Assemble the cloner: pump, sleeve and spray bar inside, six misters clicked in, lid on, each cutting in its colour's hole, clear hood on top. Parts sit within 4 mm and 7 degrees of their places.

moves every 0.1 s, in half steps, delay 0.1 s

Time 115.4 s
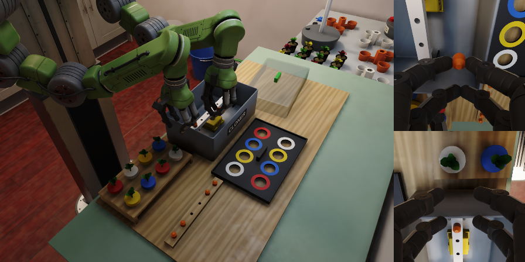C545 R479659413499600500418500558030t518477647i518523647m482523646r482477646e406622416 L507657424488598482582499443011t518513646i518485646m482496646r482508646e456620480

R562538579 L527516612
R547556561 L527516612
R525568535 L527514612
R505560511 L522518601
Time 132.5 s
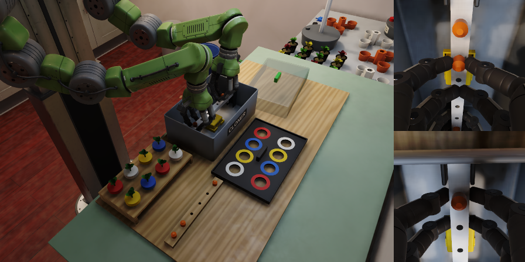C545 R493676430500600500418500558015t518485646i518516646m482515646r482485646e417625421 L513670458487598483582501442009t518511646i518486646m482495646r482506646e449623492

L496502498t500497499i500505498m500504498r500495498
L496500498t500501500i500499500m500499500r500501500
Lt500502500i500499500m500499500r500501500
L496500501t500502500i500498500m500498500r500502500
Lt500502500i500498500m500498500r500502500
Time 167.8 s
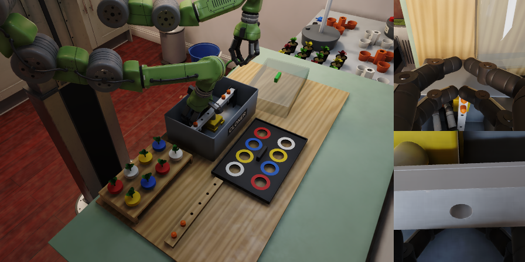C545 R488690452475595518441500420025t518479646i518520647m482520647r482480647e428619426 L535658495488598483582500443000t518510643i518496644m482493643r482506644e466611500

Lt500469478i500540461m500542462r500458461
Ri500503501 Lt500475482i500535469m500536470r500464469
Lt500482488i500529478m500529479r500471478
Lt500488493i500521486m500521487r500479486
Lt500495497i500513493m500513493r500487493
Lt500501500i500504499m500504499r500495498
Lt500505502i500496503m500496502r500503502
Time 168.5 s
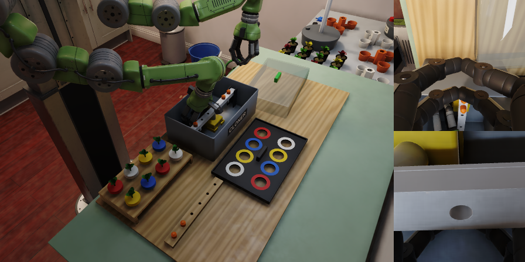C545 R488690452475595518441500420025t518479646i518521646m482520647r482480647e428619426 L535658495488598483582500443000t518508641i518497643m482495642r482505642e466611500

Ri500503502 Lt500504502m500497502
Lt500501501i500499501m500500501r500499500
Lt500484492i500523485m500523486r500477486
Lt500470481i500539466m500540468r500461468
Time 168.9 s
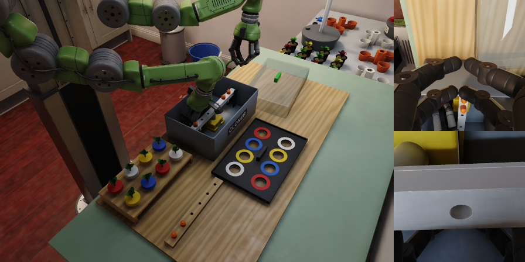C545 R488690452475595518441500420025t518479646i518520647m482520647r482480647e428619426 L535658495488598483582500443002t518512643i518494645m482491644r482507644e466611500

Lt500470480i500538464m500540465r500460465
Lt500478486i500531475m500533475r500468475
Lt500484490i500524482m500525483r500476483
Lt500491495i500516490m500517490r500484490
Ri500503501 Lt500498498i500507496m500508496r500492496
Lt500504501i500498501m500499501r500501501
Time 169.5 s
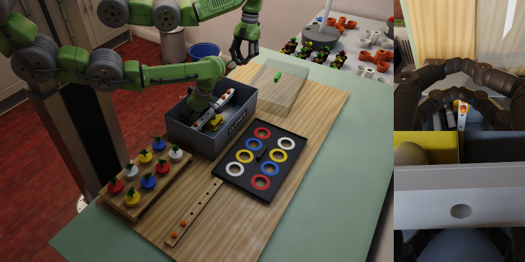C545 R488690452475595518441500420025t518479646i518520647m482520647r482480647e428619426 L535658495488598483582500443000t518507641i518497643m482494642r482504642e466611500

Lt500505502i500496503m500497502r500503502
Lr500503502
Lt500494498i500508496m500508496r500493496
Lt500478489i500530479m500529481r500472481
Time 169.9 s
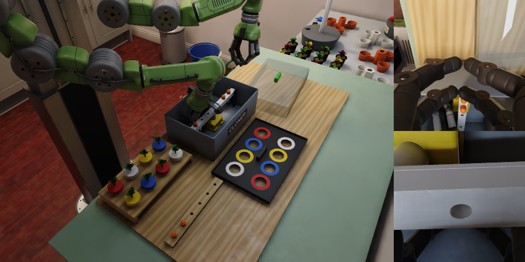C545 R488690452475595518441500420025t518479646i518520647m482520647r482480647e428619426 L535658495488598483582500443003t518513643i518494646m482491644r482507644e466611500

Lt500467478i500542461m500541463r500459463
Lt500474483i500535470m500535471r500465471
Lt500481489i500528479m500527481r500473481
Lt500488493i500521486m500519488r500481488
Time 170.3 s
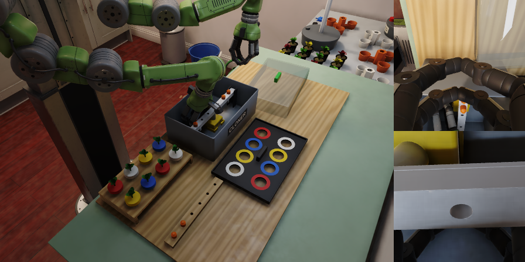C545 R488690452475595518441500420025t518479646i518520647m482520647r482480647e428619426 L535658495488598483582500443000t518507642i518497643m482494642r482504641e466611500

Lt500495497i500512494m500511495r500489495
Lt500502500i500502499m500502500r500498500
Lt500505502i500496503m500497503r500504503
Li500496502m500497502r500503502
Ri500503500
Lt500486494i500519488m500520489r500480489
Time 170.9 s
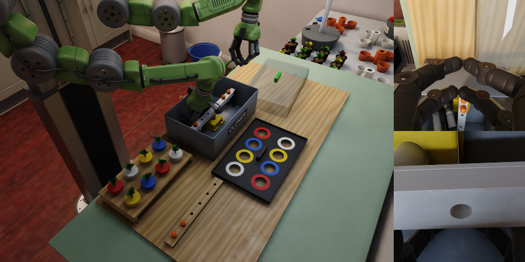C545 R488690452475595518441500420025t518479646i518520647m482520647r482480647e428619426 L535658495488598483582500443001t518512643i518495645m482491645r482507644e466611500

Lt500472483i500537470m500538471r500463471
Ri500503501 Lt500468476i500541460m500543460r500458460
Lt500475482i500535470m500536470r500464470
Lt500481488i500528479m500529479r500472479
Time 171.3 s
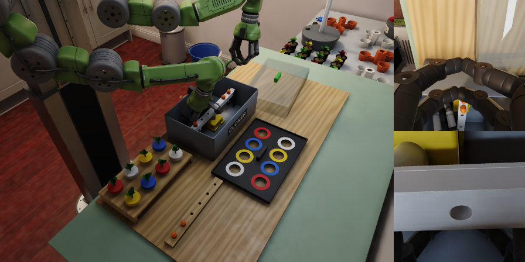C545 R488690452475595519441500420025t518479646i518521646m482520647r482480647e428619426 L535658495488598483582500443000t518507641i518498642m482495642r482503641e466611500

Rt500500501 Lt500488493i500520487m500521487r500480487
Lt500495497i500512494m500512493r500488494
Lt500501500i500503499m500504498r500497499
Rt500501500m500499500r500501500 Lt500505502i500495503m500497502r500504502
Rt500506500i500496501m500495500r500505500
R496500498i500496500 Li500497502
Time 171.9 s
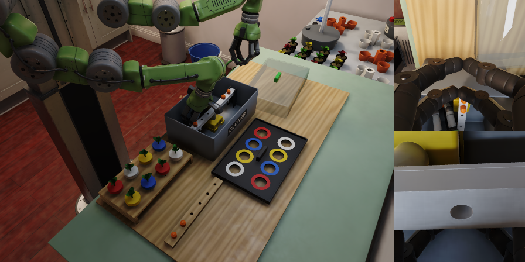C545 R488690452475595519441500420025t518480647i518521646m482520647r482480647e428619426 L535658495488598483582500443000t518511643i518495644m482492644r482507643e466611500

Rt500506500i500495500m500495500r500505500 Lt500485493i500521487m500521488r500479488
Rt500506500i500494500m500495500r500505500 Lt500470482i500539468m500539470r500462470
Rt500506500m500495500r500505500 Lt500468477i500540460m500542461r500458461
Rt500506500i500493500m500495500r500505500 Lt500476483i500534471m500535471r500465472
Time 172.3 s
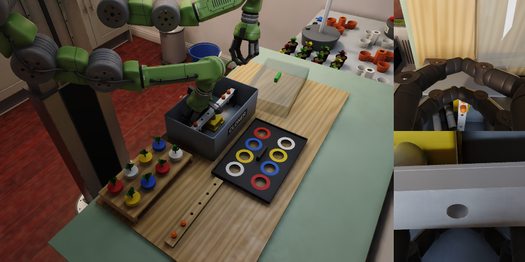C545 R488689452475595518440500420015t518489647i518519647m482513647r482487647e428619426 L535658495488598483582500443000t518507642i518498643m482495642r482504642e466611500

Rt500506500i500493499m500495500r500505500 Lt500482488i500527479m500528479r500473480
Rt500500499i500497499m500495500r500505500 Lt500489493i500520487m500520487r500481488
Rm500495500r500505500 Lt500496497i500511493m500512493r500489494
Rt500506498i500491497m500496498r500504498 Lt500501501i500502500m500503499r500498500
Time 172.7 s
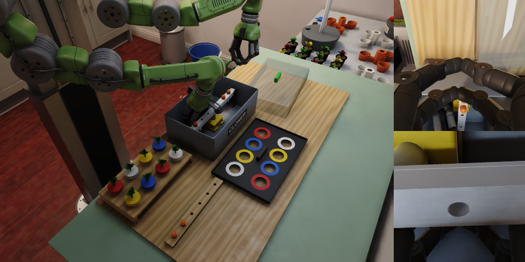C545 R488689452475595518440500420013t518491647i518519648m482508647r482492647e428618426 L535658495488598483582500443000t518508641i518498643m482494642r482504642e466611500

Rt500511496i500485495m500492495r500509495 Lt500505503i500495503m500497502r500504503
Rt500513495i500480493m500487493r500513493 Lt500504502i500496503
R497484500r500513493
R500458497r500512494 Lt500485492i500521487m500522488r500479487
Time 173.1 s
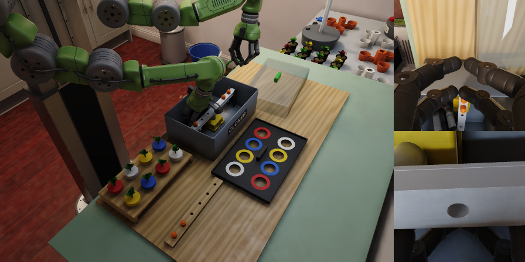C545 R488689452475595518440500420010t518494647i518519647m482506646r482494646e428618426 L535658495488598483582500443002t518512644i518494645m482491644r482507644e466611500

R503424497t500509496i500483494m500490495r500510495 Lt500470482i500539468m500539470r500461469
R500400497t500508496i500484494m500491496r500508496 Lt500468477i500540460m500542461r500458460
R499392493500506500500t500509496i500483494m500490495r500510495 Lt500476484i500534471m500535472r500465471
R500402483500514500500t500511495i500481492m500488494r500511494 Lt500483489i500527479m500528480r500472480
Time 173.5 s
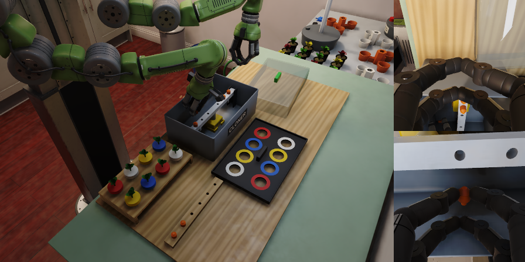C545 R489673451476595519440501420009t518493647i518518647m482506646r482494646e427614426 L535658495488598483582500443000t518506641i518498643m482495642r482504642e466611500

R503430472499524501500i500480492r500512494 Lt500489493i500520486m500520487r500480487
R505464462500534503500 Lt500496497i500511494m500511494r500489494
R505488456500538503500i500481493 Lt500502500i500502499m500503499r500497499
R508496456500540500500t500508497i500485495m500492497r500508497 Lt500505502i500496503m500497502r500503502
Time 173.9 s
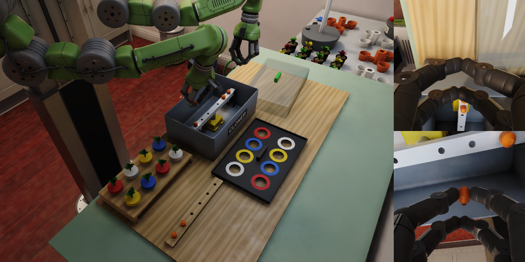C545 R490661445479595523426500433009t518493647i518518647m482506645r482495645e426609423 L535658495488598483582500443000t518508641i518497643m482494642r482505642e466611500

R507498458500540500500t500506498i500489497m500496499r500504499 Lt500504502m500497502r500503502
R504498458500540500500m500496498 Lt500502502
R505498456500540500500 Lt500485493i500521487m500521488r500479487
R505498456500540500500r500505498 Lt500470482i500538468m500539470r500461470
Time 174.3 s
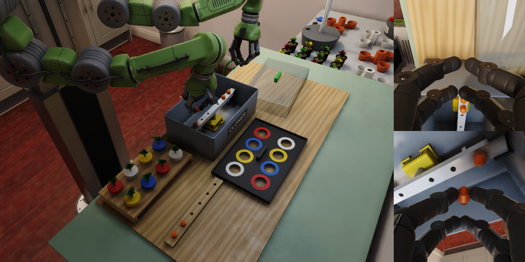C545 R492661438486595528411500454010t518493647i518518648m482506646r482494646e424612418 L535658495488598483582500443003t518513643i518494646m482491644r482507644e466611500

R507498458500540500500 Lt500468477i500540460m500542461r500458461
R505500456500540500500 Lt500476483i500534470m500535471r500465471
R505498456500538500500 Lt500482488i500527479m500528480r500473480
R507496458499538499500 Lt500489493i500520486m500520487r500481487
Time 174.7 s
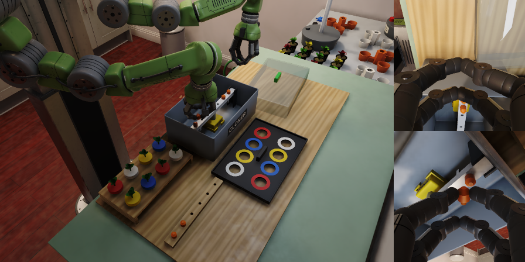C545 R494661427496595531401500486010t518493647i518518648m482506646r482494646e422616414 L535658495488598483582500443000t518506641i518498643m482495642r482504642e466611500

R507498458497540500500 Lt500496498i500511494m500512494r500489494
R507498458500540500500 Lt500502501i500502500m500503500r500498500
R505498459500540500500 Lt500505502i500496503m500497502r500503502
R505498456500540500500 Lt500504502r500503502
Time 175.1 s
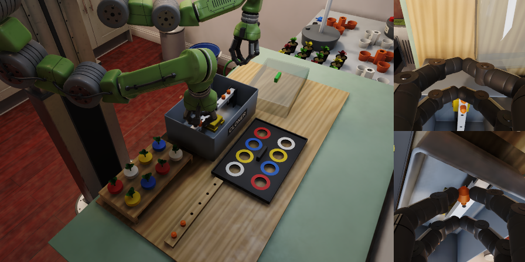C545 R496660420503595531401500511010t518493647i518518648m482506646r482494646e420619411 L535658495488598483582500443000t518509642i518497643m482494643r482505643e466611500

R505500456500540500500
R507498458499540499500 Lt500485493i500521487m500521488r500479488
R505498459499540499500 Lt500470482i500538468m500538471r500461470
R505498459500540500500 Lt500468477i500540460m500542461r500458460
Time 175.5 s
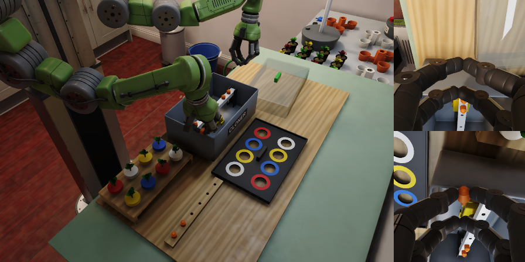C545 R498660411512595528408500539010t518493647i518518648m482506646r482494646e418622408 L535658495488598483582500443000t518510643i518498644m482494643r482505643e466611500

R507498458500540500500 Lt500475483i500534470m500535471r500465470
R507498458499540499500 Lt500482488i500527479m500528480r500472479
R507502458500540500500 Lt500489493i500519487m500520488r500480487
R507504458500540500500 Lt500495497i500511494m500511494r500489494
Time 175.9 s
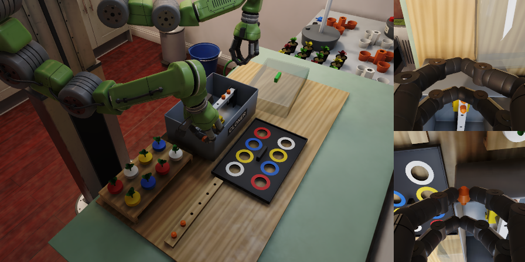C545 R501660401521595523426500567010t518493647i518518648m482506646r482494646e417624406 L535658495488598483582500443000t518507641i518497643m482495642r482504642e466611500

R507506458500540500500 Lt500501501i500502500m500502500r500497499
R507506458499540499500 Lt500505502i500496503m500496502r500503502
R507510458499540499500 Lm500497502
R507512461500538500500
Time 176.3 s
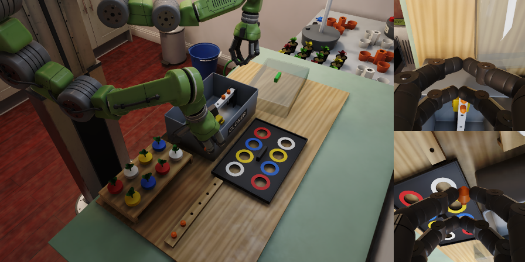C545 R503662392526595516448500586010t518493647i518518648m482506646r482494646e416626404 L535658495488598483582500443000t518511643i518495645m482492644r482507644e466611500

R507516461500540500500 Lt500485493i500521487m500522488r500479488
R507516458499540499500 Lt500471483i500538468m500539470r500462470
R508518456499540499500 Lt500468478i500540460m500542461r500458461
R507522458500540500500 Lt500476483i500534470m500535471r500465470
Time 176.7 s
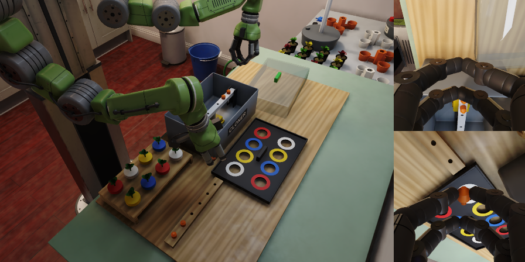C545 R505665383530595508475500597010t518493647i518518648m482506646r482494646e416627403 L535658495488598483582500443000t518507642i518498643m482495642r482504642e466611500

R507526458500540500500 Lt500482488i500527479m500528480r500472479
R507526458500540500500 Lt500489493i500520486m500520487r500480487
R508526459499540499500 Lt500496498i500511494m500511494r500489494
R508524459499540499500t500507497 Lt500502500i500502499m500503499r500498499
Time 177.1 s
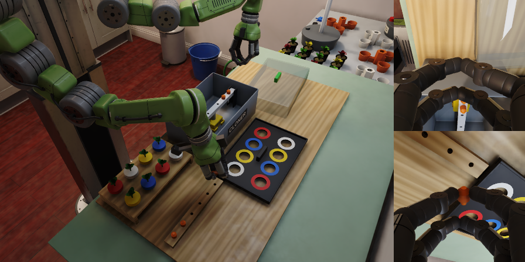C545 R507671374530595499504500600010t518493647i518518648m482506646r482494646e417628401 L535658495488598483582500443000t518507641i518497643m482494642r482504642e466611500

R508524459500540500500m500495498r500505497 Lt500505502i500496503m500497502r500504502
R508524459500540500500t500509496i500487495m500493497r500507496 Lt500504502r500503502
R508524459499540499500t500508497i500489496m500495498r500505498
R508526459499540499500t500508496i500487495m500493497r500506497 Lt500485493i500521487m500521488r500478488
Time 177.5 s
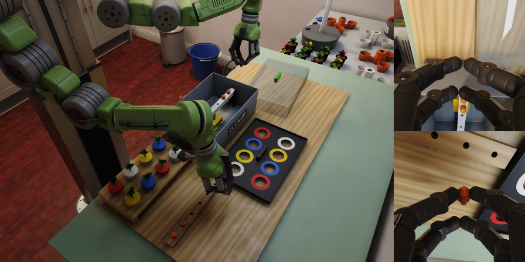C545 R510677365529595490532500595010t518493647i518518648m482506646r482494645e420628399 L535658495488598483582500443002t518512643i518494646m482491644r482508644e466611500

R507526458500540500500t500509496i500486495m500492497r500508497 Lt500471482i500539467m500538470r500461469
R508524456500540500500t500510495i500484494m500490496r500510496 Lt500468477i500540459m500542461r500458460
R508526459499538499500t500511495i500482494m500489495r500511495 Lt500476484i500534471m500535472r500465471
R507528463499536499500t500512494i500481493m500488494r500512494 Lt500482489i500527480m500528481r500472480
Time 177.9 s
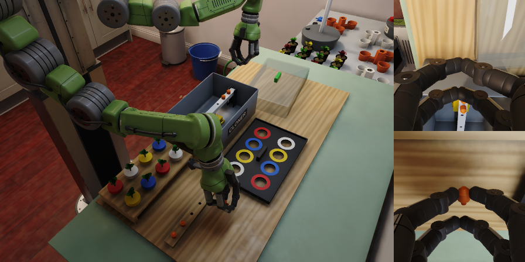C545 R511681357525595483555500583009t518493647i518518648m482506646r482494646e424626397 L535658495488598483582500443000t518507641i518498643m482495642r482504642e466611500

R505532473499528499500 Lt500489493i500519487m500520488r500480487
R502532484500516500500 Lt500495497i500511494m500511494r500489494
R499526496 Lt500502500i500502499m500503499r500497499
R497516500t500510495i500483493m500490495r500510495 Lt500505503i500496503m500496503r500503503
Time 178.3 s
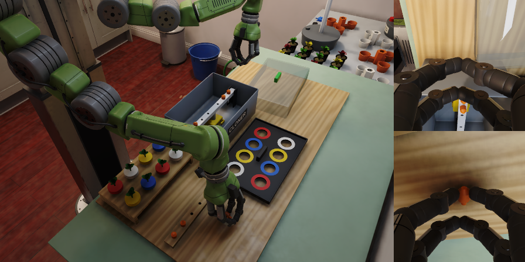C545 R513689351521595478571500570009t518493647i518518648m482506645r482495645e428624395 L535658495488598483582500443000t518508641i518497643m482494642r482505642e466611500

Rt500507497i500488496m500495498r500505498 Lm500497502r500503502
Rt500506497i500490496m500496498r500504498
R497502500t500508497i500488496m500494498r500506498 Lt500484492i500521486m500522487r500478486
Rt500507497i500490497m500496498r500504498 Lt500470481i500539467m500539470r500461469
